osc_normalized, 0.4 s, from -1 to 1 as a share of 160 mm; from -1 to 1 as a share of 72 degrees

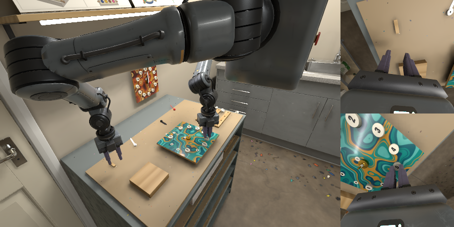R 209 -49 78, -1 0 -100, -70 -72 0, 12. L 451 338 104, 0 0 -100, -36 -93 0, 36. Base. Camera -86 584 633, 55 -66 -52, -79 -61 -7

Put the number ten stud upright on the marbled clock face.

[0.156, -0.416, 0.103, 0.059, 0.090, 0.079, 0.23, 0.000, 0.000, 0.000, 0.000, 0.000, 0.000, 0.23, 0.000, 0.000, 0.000]
